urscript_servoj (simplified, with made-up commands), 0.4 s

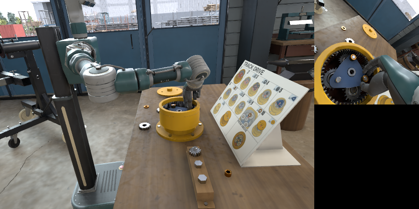R joints 71 68 -69 81 118 -79 -74, 523 -327 105, 3 1 -100, 14 99 2, 24, tips 15 28 124, 24 66 125, 6 67 126, -10 41 61, -22 40 55. Torso joints 630. Base. Camera 305 -1056 453, 10 91 -40, 99 -13 -6
servoj([1.2420, 1.1900, -1.2041, 1.4103, 2.0653, -1.3813, -1.2968])
rq_move(192)
set_thumb([0.015, 0.028, 0.124])
set_index([0.024, 0.066, 0.125])
set_middle([0.006, 0.067, 0.126])
set_ring([-0.010, 0.041, 0.061])
set_little([-0.022, 0.040, 0.055])
set_torso([0.630])
set_base([0.000, 0.000, 0.0000])

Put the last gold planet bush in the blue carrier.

servoj([1.2644, 1.1910, -1.1925, 1.4120, 2.0645, -1.4088, -1.2772])
set_thumb([0.015, 0.027, 0.124])
set_ring([-0.009, 0.039, 0.065])
set_little([-0.021, 0.039, 0.058])
set_base([0.000, 0.000, 0.0001])
